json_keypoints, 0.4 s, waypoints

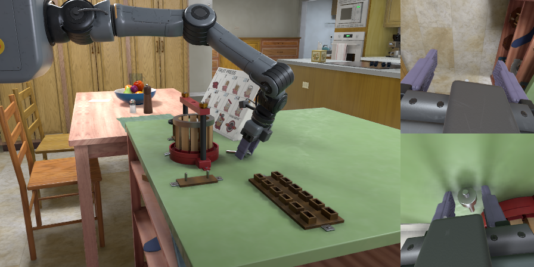R -2 -732 18, 32 29 -90, -66 76 1, 46. L 387 63 298, 0 0 -100, 0 -100 0, 94. Base. Camera -1043 -420 380, 95 -15 -27, -16 -99 0
{"right": {"points": [-41.2, -766.5, 125.8, 19.2, -756.7, 17.4, -24.1, -706.8, 17.9]}, "left": {"points": [386.9, 62.6, 417.7, 386.8, 5.7, 297.7, 386.8, 119.7, 297.8]}, "base": [0.0, 0.0, 0.000]}

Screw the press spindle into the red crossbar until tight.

{"right": {"points": [-41.4, -766.3, 125.9, 3.9, -739.3, 17.7, -9.4, -724.0, 17.8]}, "left": {"points": [386.8, 62.5, 418.0, 386.7, 5.5, 298.0, 386.8, 119.5, 298.0]}, "base": [-0.2, 0.0, 0.000]}
